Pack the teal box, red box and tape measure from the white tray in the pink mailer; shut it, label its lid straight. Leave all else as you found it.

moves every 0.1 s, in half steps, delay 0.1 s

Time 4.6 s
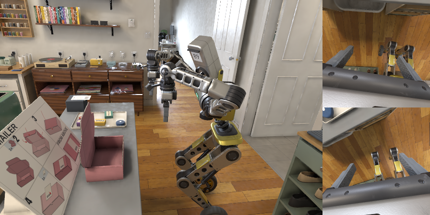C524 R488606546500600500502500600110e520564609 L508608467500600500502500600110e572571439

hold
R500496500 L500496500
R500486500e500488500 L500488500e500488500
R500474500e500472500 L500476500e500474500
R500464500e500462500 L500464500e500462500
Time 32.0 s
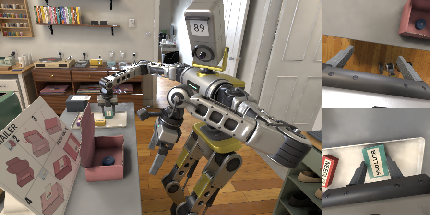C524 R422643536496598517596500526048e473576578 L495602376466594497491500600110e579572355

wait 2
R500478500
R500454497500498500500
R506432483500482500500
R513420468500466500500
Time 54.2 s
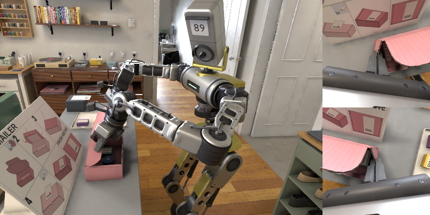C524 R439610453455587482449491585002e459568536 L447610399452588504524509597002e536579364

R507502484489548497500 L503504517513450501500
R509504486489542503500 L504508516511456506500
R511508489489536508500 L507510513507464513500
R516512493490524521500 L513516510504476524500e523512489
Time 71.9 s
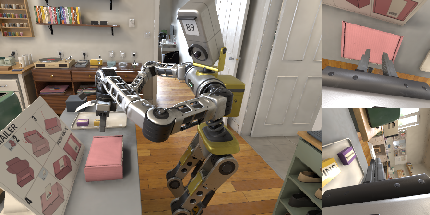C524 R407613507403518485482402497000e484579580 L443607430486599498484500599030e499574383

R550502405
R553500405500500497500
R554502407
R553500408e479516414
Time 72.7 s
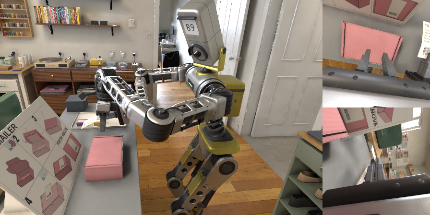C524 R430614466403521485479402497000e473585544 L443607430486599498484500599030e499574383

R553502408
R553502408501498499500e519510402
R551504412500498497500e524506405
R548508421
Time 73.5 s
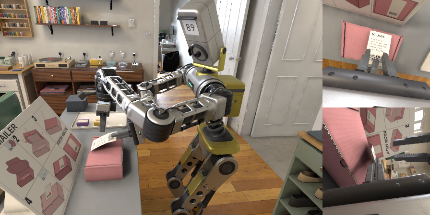C524 R452620433404522485478403497000e482593509 L443607430486599498484500599030e499574383

R506520500
R501512501
R500506500501500499500
hold
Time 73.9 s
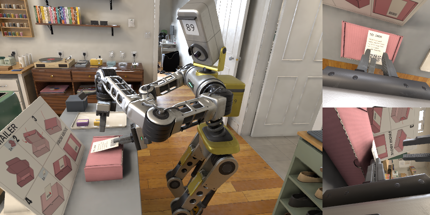C524 R453624432404522484478403497000e483596508 L443607430486599498484500599030e499574383

R500500500
hold
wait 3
R500500503
hold
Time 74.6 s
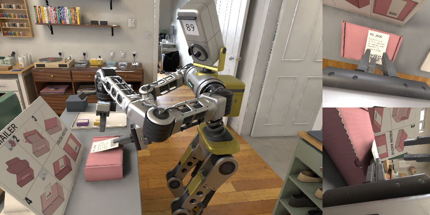C524 R453625432404523485477403496000e483596508 L443607430486599498484500599030e499574383

hold
hold
R503500497 L486536500
R504500499500502500500 L469570500
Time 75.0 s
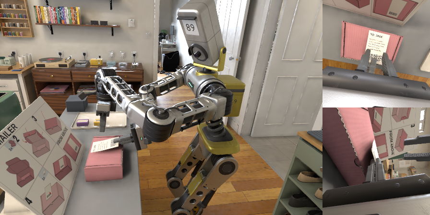C524 R453625433404523485477403496000e483596508 L442608430486599498484500599030e499574383

L463584500
R501500499 L466578500500502500500
R501500499 L480558500
L494536500
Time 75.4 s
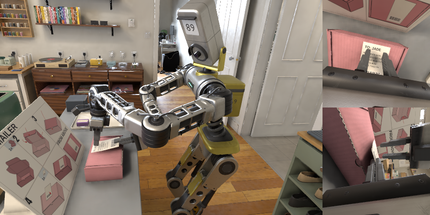C524 R454625432404523486477403496000e484596507 L435625430487599498484500599030e497581385

L500520500
L500514500
hold
R500500500500500500514 L500508500
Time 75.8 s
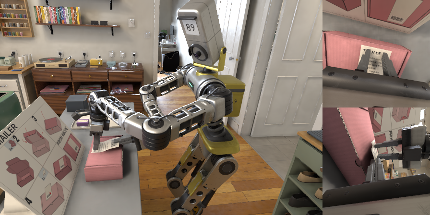C524 R454625432404523485477403496000e484597507 L435629430486599498484500599030e498584386

hold
hold
hold
R503500500
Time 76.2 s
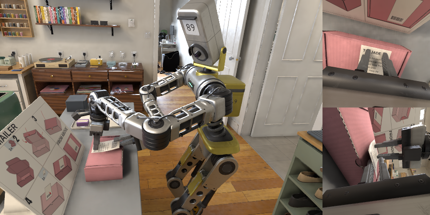C524 R454625433404523485477403496014e484597507 L435629430486599498484500599030e498584386

R523496503
R544496507
R549514510e507508493
R542534509
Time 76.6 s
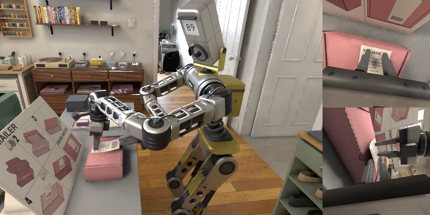C524 R460624434404523485477403497014e484597507 L435629430486599498484500599030e498584386

R518546504e516534499
R494546503e514542509
R489530503e507526510 L506508500
L513508501
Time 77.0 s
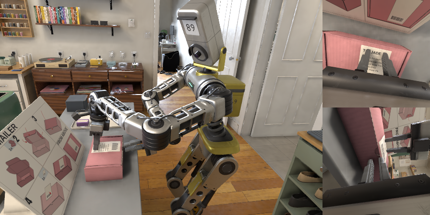C524 R463634435404523486477403496014e487604507 L435629430486599498484500599030e498584386

L527508504
L537508506
L541508504e514500483
L544508504e514500483
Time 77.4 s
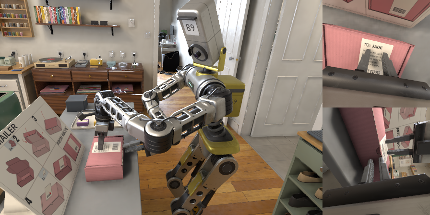C524 R464634435404523485477403496014e487605507 L440629431485599498484500599030e500585383

L545508506e516502482
L547508507
L545508506
R494502500 L542508506
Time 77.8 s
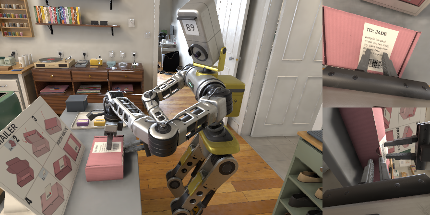C524 R464634435404523485477403496014e488604507 L449630432485599498484500599030e503584379

L535506504
L530506504
L520506503
hold
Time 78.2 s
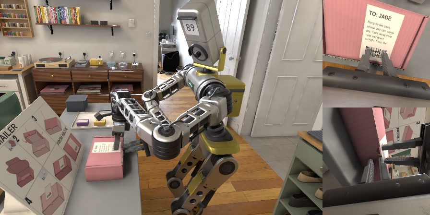C524 R463634435404523485478403496014e488605507 L455630433485599498484500599030e506585377

hold
hold
R534490511500500500525e510526510 L499460499500500500521
R565478529500500500537e518550521 L493416499499500501540
R552474555e511554548 L479396499499500507540
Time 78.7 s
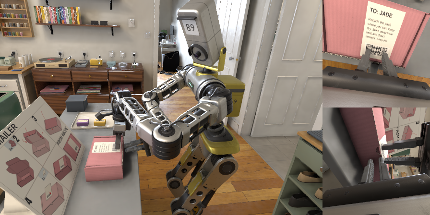C524 R466633436404523485478403496016e488607508 L456627433486599498484500599034e505584377

R517474579500500500514e500548576 L465402496499500510534
R494474590e500546593 L456404493499500510500
R488474593500500500509e505544599 L458412494497500511500e489438514
R487476595e515540600 L475446497e497452506
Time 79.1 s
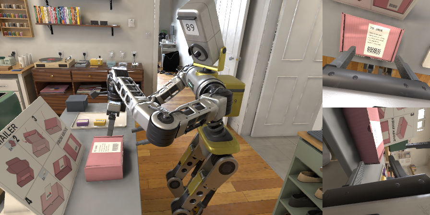C524 R472627451404523485477403496061e489618523 L449605432480598497484500599100e502574379

R488476588e522536593 L493482499500500503500
R493484555e518522558
hold
L499500499
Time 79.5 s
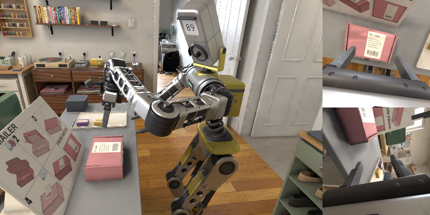C524 R469623468404524485477403496070e493625541 L446598432476597496484500599100e501568380

hold
hold
hold
hold
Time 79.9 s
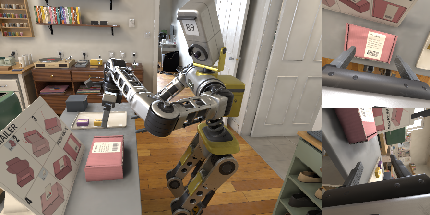C524 R469623469404523485477403496070e493625541 L446598432476597496484500599100e501568380

hold
hold
hold
hold
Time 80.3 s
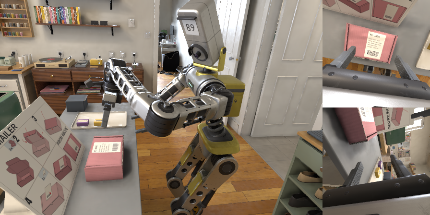C524 R469623469404523485477403496070e493625541 L446598432476597496484500599100e501568380

hold
hold
hold
hold
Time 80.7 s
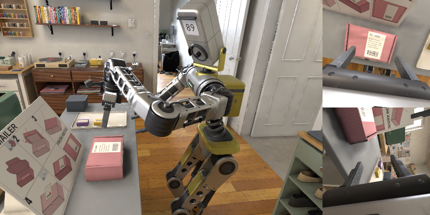C524 R469623469404523485477403496070e493625541 L446598432476597496484500599100e501568380

done
